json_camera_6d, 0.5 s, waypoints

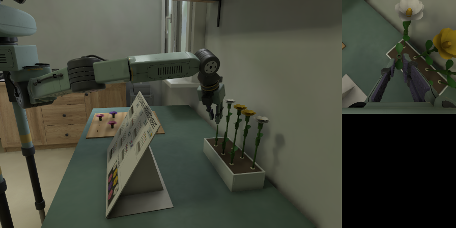R 173 8 861, 25 70 67, 83 20 -52, 18. Base. Camera 465, 2 -95 -31
{"arm": {"position": [0.173, 0.008, 0.861], "rotation": [0.493, -0.688, 0.532, 0.832, 0.195, -0.519], "gripper": 0.018}, "base": [0.000, 0.000, 0.000]}

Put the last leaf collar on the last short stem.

{"arm": {"position": [0.176, 0.027, 0.864], "rotation": [0.493, -0.688, 0.532, 0.831, 0.190, -0.523], "gripper": 0.015}, "base": [0.000, 0.000, 0.000]}
